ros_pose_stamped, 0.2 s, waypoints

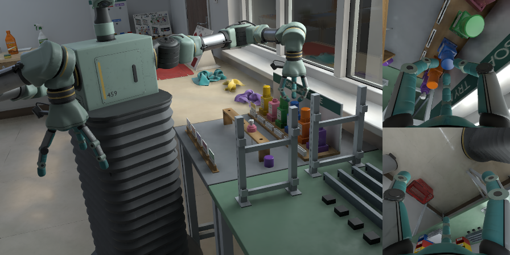R 436 -284 238, 0 0 -100, 0 100 0, 142, tips 0 -82 147, 71 41 147, -71 41 147. L 331 595 149, 0 1 -100, -65 76 0, 33, tips 0 25 146, 21 -13 145, -21 -11 146. Base. Camera 1283 -484 620, -79 50 -37, 56 82 -9
right_pose: {position: {x: 0.4364, y: -0.2839, z: 0.2385}, orientation: {x: 0.000, y: -1.000, z: 0.000, w: 0.001}}
right_gripper: {position: 0.1421}
right_thumb: {thumb_x: 0.0000, thumb_y: -0.0818, thumb_z: 0.1467}
right_index: {index_x: 0.0707, index_y: 0.0408, index_z: 0.1467}
right_middle: {middle_x: -0.0707, middle_y: 0.0408, middle_z: 0.1467}
left_pose: {position: {x: 0.3311, y: 0.5950, z: 0.1493}, orientation: {x: -0.348, y: 0.938, z: 0.003, w: 0.002}}
left_gripper: {position: 0.0331}
left_thumb: {thumb_x: 0.0000, thumb_y: 0.0246, thumb_z: 0.1457}
left_index: {index_x: 0.0213, index_y: -0.0131, index_z: 0.1454}
left_middle: {middle_x: -0.0211, middle_y: -0.0113, middle_z: 0.1462}
base: {forward: 0.0000, left: 0.0000, turn_left: 0.000}

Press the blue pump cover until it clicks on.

right_pose: {position: {x: 0.4365, y: -0.2840, z: 0.2383}, orientation: {x: 0.000, y: -1.000, z: -0.001, w: 0.001}}
left_pose: {position: {x: 0.3464, y: 0.5598, z: 0.1605}, orientation: {x: -0.308, y: 0.951, z: 0.002, w: 0.001}}
left_gripper: {position: 0.0428}
left_thumb: {thumb_x: 0.0000, thumb_y: 0.0292, thumb_z: 0.1462}
left_index: {index_x: 0.0254, index_y: -0.0150, index_z: 0.1458}
left_middle: {middle_x: -0.0265, middle_y: -0.0150, middle_z: 0.1468}
base: {forward: 0.0000, left: 0.0000, turn_left: -0.001}
